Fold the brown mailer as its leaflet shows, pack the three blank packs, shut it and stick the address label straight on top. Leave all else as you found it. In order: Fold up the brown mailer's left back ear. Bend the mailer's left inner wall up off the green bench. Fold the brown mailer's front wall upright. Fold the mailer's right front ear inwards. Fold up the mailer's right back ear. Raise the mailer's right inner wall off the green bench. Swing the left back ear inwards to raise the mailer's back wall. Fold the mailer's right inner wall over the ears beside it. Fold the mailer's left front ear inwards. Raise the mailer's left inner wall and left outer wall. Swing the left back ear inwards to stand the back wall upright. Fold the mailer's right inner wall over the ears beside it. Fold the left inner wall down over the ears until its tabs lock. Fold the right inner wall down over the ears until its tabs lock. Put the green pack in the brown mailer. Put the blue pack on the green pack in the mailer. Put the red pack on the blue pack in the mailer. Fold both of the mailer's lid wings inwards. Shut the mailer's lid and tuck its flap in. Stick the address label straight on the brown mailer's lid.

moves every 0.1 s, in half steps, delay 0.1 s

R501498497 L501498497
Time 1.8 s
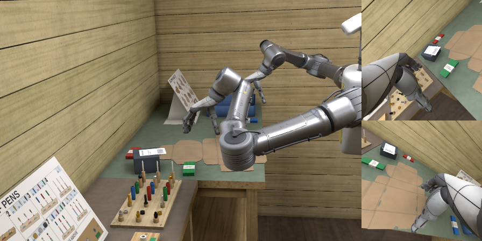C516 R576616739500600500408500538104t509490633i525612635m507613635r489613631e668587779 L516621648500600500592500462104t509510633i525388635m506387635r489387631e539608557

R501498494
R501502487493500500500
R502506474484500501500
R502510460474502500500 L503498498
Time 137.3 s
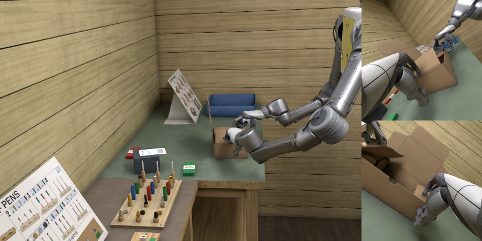C516 R566662762449586499414449497028t515521622i516581623m507547580r489543571e693626799 L550659704481581556520559422028t515480622i516418623m507453581r489456571e620606600

L494498541499500498500t500498500i500503500
L490490570502502499500t501494500i501507500
L494496560499506503500t501491500i500503501
Ri500500499 L502500523498506505500t502491500i501505500
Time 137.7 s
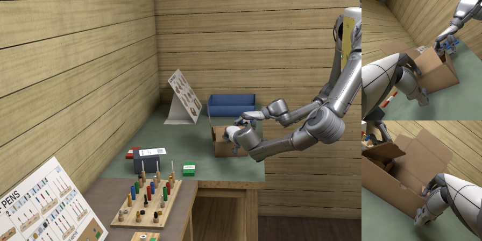C516 R567664762450586499414450497024t515521622i517574624m507547580r489543571e693626798 L549659711482580558520560423024t515478622i517422623m507453581r489456571e617607605

Ri499506500 L509502501498508507500t501496500i501505500
Ri499507500 L509504497498510507500i500502500
Ri499506500 L505506496496510506500t500493498i501508497m500500497r500500498
L501508497493510505500t500499500i500501500m500500499r500500501
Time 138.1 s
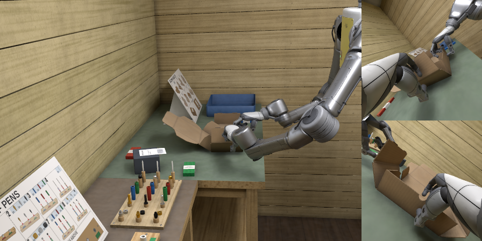C516 R567664763450587499413450497026t515521622i517578623m507547580r489543571e693626799 L549659714482580557512560421014t516471622i518428623m507453581r489456571e615607607

Ri500501500 L501506497495506504500t500496499i500504499m500500499r500500499
L501506497t500502501i500498502m500500502r500500501
hold
Li500498501
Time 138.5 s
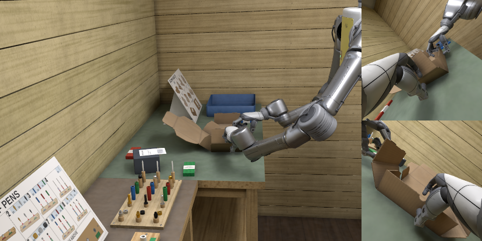C516 R566664763451587498413451497027t515521622i517581623m507547580r489543571e693626799 L549661714482581556507557418008t517467621i518431623m507453579r489456570e614606607

hold
hold
hold
hold
L504498499
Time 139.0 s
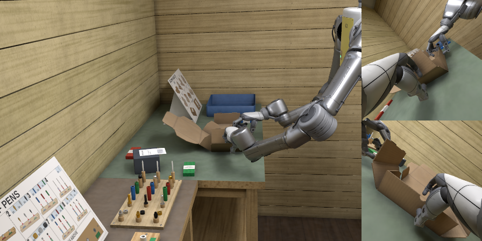C516 R566664763451587499413451497027t515521622i517581623m507547580r489543571e693626799 L549661713482581556507557418011t517469622i518429624m507453580r489456571e614606607

hold
hold
L502498499
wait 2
L501502497t501497500i500504500
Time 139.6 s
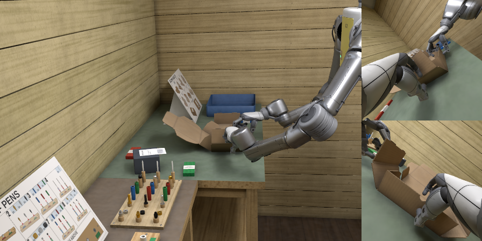C516 R566664763451587499413451497027t515521622i517581623m507547580r489543571e693626799 L550661713482581556507557418011t517469622i518429624m507453580r489456571e614606607

L502506495t501495500i500505500
L502510495i500505500
L502512495t501495500i501505500
L500512496t501495500i501505500
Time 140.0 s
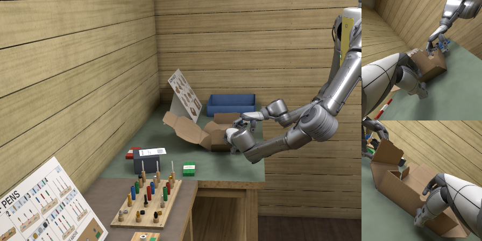C516 R567664762451587499413451497027t515521622i517581623m507547580r489543571e693626799 L550663712483581556507558419004t517464622i518434624m507453580r489456571e614606607

L500510496t501495499i501506498m500500499
Lt500499500i500501500m500499500
Lt500497499i500503499
Lt500500501i500500501m500500501
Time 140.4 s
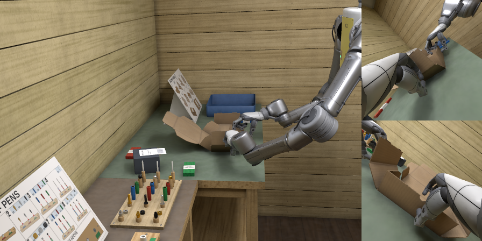C516 R566664763451587499413451497027t515521622i517581623m507547580r489543571e693626799 L549665712482581556507558419000t518460622i519439623m507453580r489456571e615607608

L502496499
hold
hold
hold
L502504499498502501500
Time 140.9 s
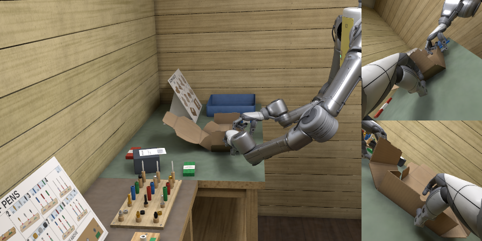C516 R566664763451587499413451497027t515521622i517581623m507547580r489543571e693626799 L549665712482581556507557418000t518459623i520439624m507453581r489456571e615607608

L503508501496502500500
L503508501487502499500
L501506502479502495500
L501502502475504494500
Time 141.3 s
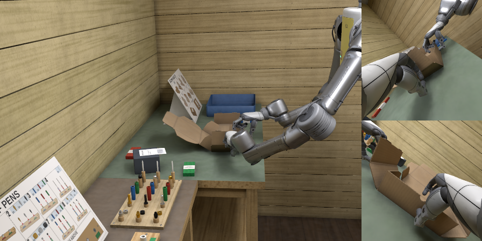C516 R567664763451587499413451497027t515521622i517581623m507547580r489543571e693626799 L550667712484585550507552415000t518459623i520439624m507453581r489456571e613605608

L501500504473504495500
L501498502472502493500
L501500502472502493500
L503500501475502496500
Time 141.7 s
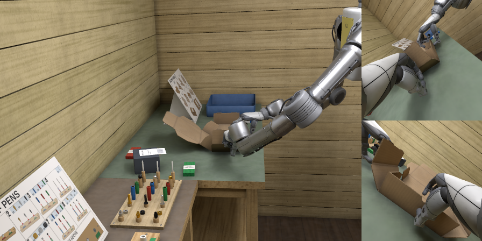C516 R566664763451587499413451497027t515521622i517581623m507547580r489543571e693626799 L549668711489594532507533406000t518459623i520439624m507453581r489456571e601594609

L503502501480502499500i499500500
L502502499
L502504499499500498500
L501502497502500499500
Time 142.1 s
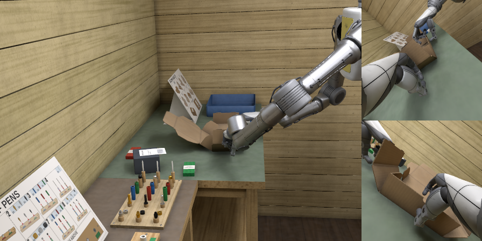C516 R566664763451587499413451497027t515521622i517581623m507547580r489543571e693626799 L550669711490597522506523403000t518459623i519439624m507453581r489456571e593584612

hold
hold
hold
R504478500t499496502i499504502 L501492480t500503500i500497500
R506458500t498493506i499507506 L501480461t499506500i499494500
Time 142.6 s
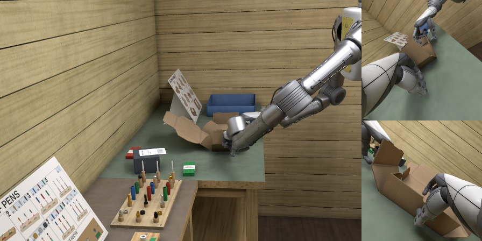C516 R567664763451587499413451497027t515521622i517581623m507547580r489543571e693626799 L549669711491597523506524403000t518459623i519439624m507453581r489456571e593585612

R506444498t497487508i500506507 L500444464t499509500i499491500e496462459
R499436498499500498500t498489509i501506509 L499406479t498510500i498490500
R483426500501494480500i500508506e419448581 L495388493t499508500i499492500
R467430502503488463500t499497502i500506503e367418602 L490392508498500501500
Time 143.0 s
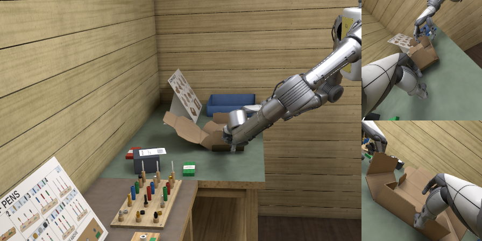C516 R567653762451587498413451497044t512508631i516590632m507547580r489543571e691623806 L549658705490597523507524403011t517468623i518430624m507453581r489456571e592576603

R441474502506486453500t500500501e345416572 L477414541485498506500
R422524501505486451500e346428529 L463436573471494513500
R432562502506488453500e368444502 L454458594464492518500
R460580502504488458500 L449476600461492521500
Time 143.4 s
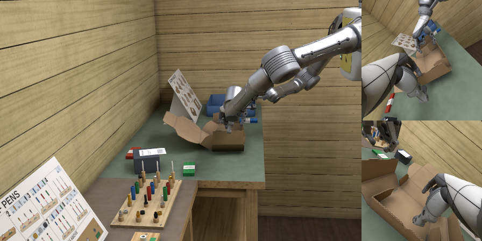C516 R556649762480598499403480488049t511506634i516596635m507547580r489543571e662607820 L544640712485598513508514401017t516473623i517425624m507453581r489456571e579549613

R485576501501492474500 L452484601460490523500
R500560500 L454492596461490523500
R506548500 L469530567474494516500
R505538496 L485568535488498509500
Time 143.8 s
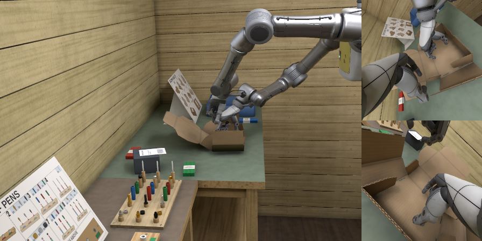C516 R551666763501600500402501482049t511506634i516596635m507547580r489543571e650604816 L532638732471594484515488402018t516473623i517425624m507453581r489456571e574524660

R500530494 L495560508
R499522492
R501516497 L504502499501500502500
R506522500t500499500i501500501 L507500502
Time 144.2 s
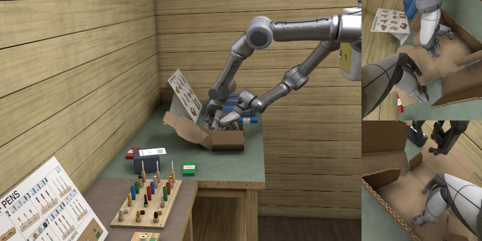C516 R551672763500600500402500482050t511504634i516594635m507547580r489543571e650606814 L529647736468592479516483403018t516473623i517425624m507453581r489456571e576532671

R506524500t500505500i501496501m500500498r500500499
Rt500507500i501494500m500500496r500500497
Rt500507500i501494500r500500497
Rt500506500i501495500m500500497r500500497
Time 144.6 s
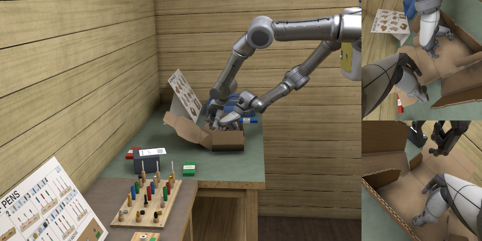C516 R551672763499600500402499482050t511504634i516594635m507547578r489543570e650607813 L530647737467592478516483403018t516473623i517425624m507453581r489456571e576533671

Rt500505501i501497501m500500497r500500497
Rt500505501i501499501m500500497r500501497
Rt500504501i501500501m500500499r500501499 L499498498
R507524502t500505500i501499500m500500501
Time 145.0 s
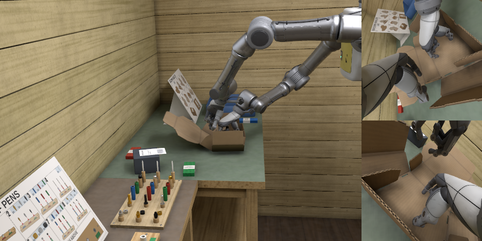C516 R551672762499600500402499482051t511503634i515593635m507547574r489544566e650607813 L529647736467592479516483403018t516473623i517425624m507453581r489456571e576533671

Rt500507500i501496500m500500501 L499500496
Rt500509500i501495500m500500498r500501498
Rt500508501i501496501m500500497
Rt500506501i501498501
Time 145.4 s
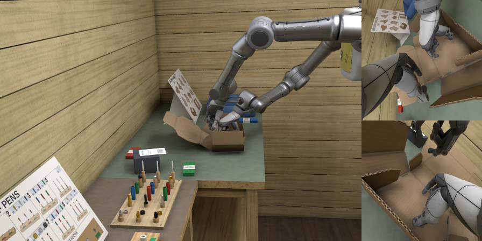C516 R551672762499600500402499482051t511503634i515593635m507547574r489545565e650607813 L529647736467592479516483403018t516473623i517425624m507453581r489456571e576533671

Rt500504500i501499500m500500501r500500501 L498508501505502502500t501496500i501504500
Rt500505500i501498500 L496522500514506508500t501494500i501506500
Rt500507500i501496500 L495534498519508510500t501494500i501506500
Rt500506501i501497501 L494536496521508511500t501494500i500506500
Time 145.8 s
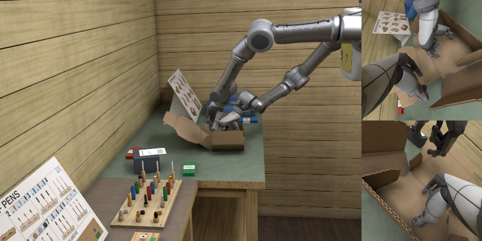C516 R551672763499600499402499482051t511504633i516593635m507547573r489545565e650607813 L529650737465592483515488402013t516470623i518428624m507453581r489456571e575537667

R507524502501500497500t500505501i501499501 L492538496516504509500t501494500i500506500
Rt500504501i501500501m500500501r500499501 L489540498508502505500t501494500i500506500
R507524502m500500502 L489536500t501494500i501506500
Rt500507500i501497500m500500501 L494526500t501494500i501506500
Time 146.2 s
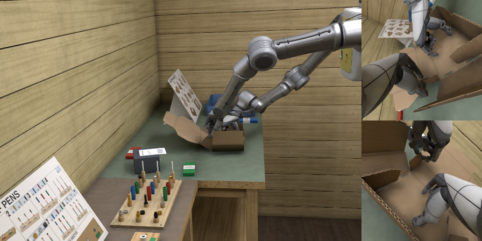C516 R551672762499600500402499482051t511503634i515593635m507547574r489545565e650607813 L527658737459591494512499401001t518462623i518436624m507453580r489456571e575553657

R507524502t500509500i501495500m500500498r500501499 L497514499t501494499i501506499
Rt500510500i501494500m500500497r500501497 Lt500499499i500502499
Rt500509501i501495501m500500497 Lt501491496i501508495m500500499r500500499
Rt500507501i501496501m500500498 Lt502483492i503516490m500500497r500500497
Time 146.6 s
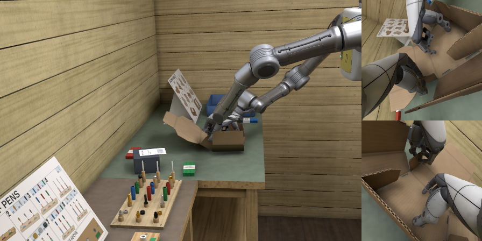C516 R551672762499600500402499482051t511504634i515593635m507547573r489545565e650607813 L526661737459591495511499401000t518458623i519441624m507453580r489456571e576558656

Rt500505500i501498500 Lt503477489i505521486m500500497
Rt500507500i501497500m500500501r500500501 Lt502477489m500500497r500500497
Rt500509500i501494500m500500501 L506502498501500502500t502478489i504522486m500500497r500500497
Rt500508501i501496501m500501500r499500500 L514502497500498506500t502479489m500500497r500500497
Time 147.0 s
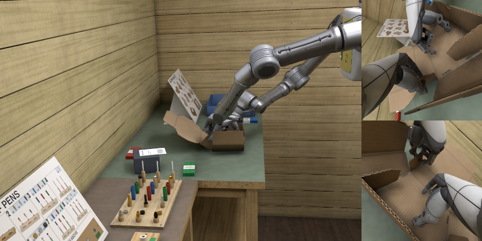C516 R551672762499600500402499482051t511503634i515593635m507547571r489545563e650607813 L526661737458591495511500401000t519456622i519441624m507453577r489456568e576559656

Rt500506501i501497501 L523504498500498511500t502479490m500500497r500500497
Rt500505501i501499501m500500501r500500501 L532506499500500513500t502480490m500500497r500499497
Rt500505500i501498500m500499502 L537512497499500515500t502480490m500500497r500499497
Rt500508500i501495500m500499501 L539520496500500517500t502481490m500500497r500499497
